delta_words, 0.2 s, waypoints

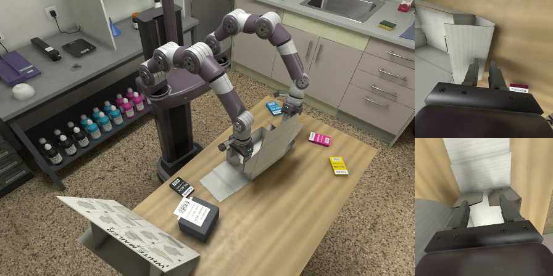R 123 905 693, 2 100 0, -64 1 77, 67. L 352 908 884, -20 92 -35, 72 38 58, 26. Base. Camera 993, -1 74 67, 100 1 0

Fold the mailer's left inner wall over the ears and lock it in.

R left 1 down 11 tipaway 0 open 1 L left 42 up 11 near 39 tipaway 0 open 12 B500500500
